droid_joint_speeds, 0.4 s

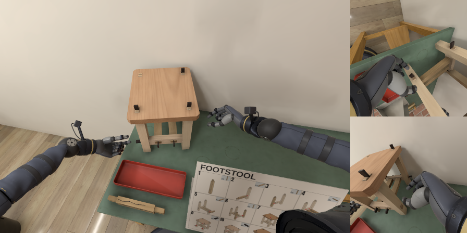R joints 11 69 -40 112 34 -12 93, 505 -240 213, 23 77 -59, 96 -28 2, 13, tips 15 27 124, 15 65 125, 7 43 74, -10 40 66, -21 39 60. L joints 38 42 -65 73 115 -40 83, 548 121 104, 12 -99 -4, -22 -6 97, 36, tips 15 -12 124, 15 -82 125, 6 -43 74, -10 -40 66, -22 -39 59. Torso joints 779. Base. Head -11 51. Camera 125 -16 745, 62 -13 -77, -20 -98 0

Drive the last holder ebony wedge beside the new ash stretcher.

[-1.36, 0.05, 1.34, 0.14, -0.74, -0.13, 0.49, 0.96, -0.001, -0.002, 0.002, -0.002, 0.001, 0.001, 0.000, -0.001, 0.001, 0.000, 0.000, 0.000, 0.000, 0.002, 0.000, -0.07, 0.08, 0.11, 0.20, -0.16, 0.19, -0.48, 0.63, 0.000, 0.000, 0.000, 0.000, 0.000, 0.000, 0.000, 0.000, 0.000, 0.000, 0.000, 0.000, 0.000, 0.000, 0.000, 0.001, 0.000, 0.000, 0.000, 0.00, 0.00]
